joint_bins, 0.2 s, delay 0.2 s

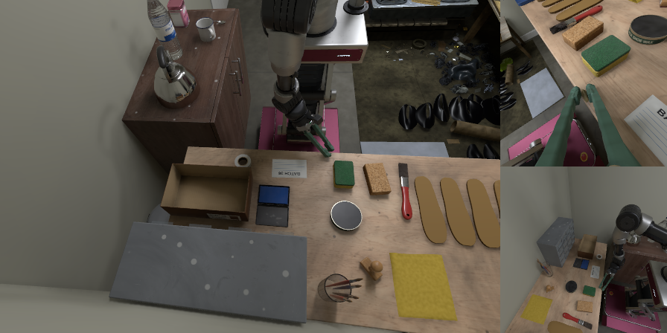R joints 12 67 -2 127 115 50 -19, 444 79 20, 29 62 -73, 91 -42 1, 11. Torso joints 294. Camera 967 -72 860, -46 -14 -88, -11 99 -10

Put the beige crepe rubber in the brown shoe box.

131 119 127 133 128 127 134 0 128
